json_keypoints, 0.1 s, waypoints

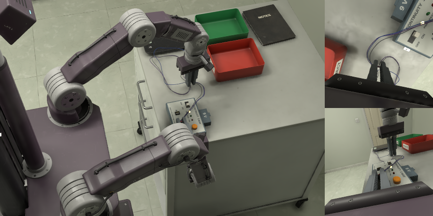R 425 143 701, 0 97 -24, 100 0 0, 10. L 511 332 677, -2 7 -100, -98 -20 0, 10. Camera 142 -792 2083, 13 59 -80, 97 -23 -1
{"right": {"points": [425.0, 26.4, 729.7, 410.2, 142.9, 701.2, 440.0, 142.9, 701.1]}, "left": {"points": [513.3, 323.4, 797.2, 496.4, 328.8, 677.6, 525.8, 334.7, 677.4]}}

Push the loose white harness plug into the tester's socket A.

{"right": {"points": [424.7, 26.4, 729.7, 415.0, 143.1, 701.5, 435.4, 143.0, 701.4]}, "left": {"points": [494.9, 333.5, 824.0, 484.9, 312.7, 705.8, 504.6, 316.1, 705.2]}}
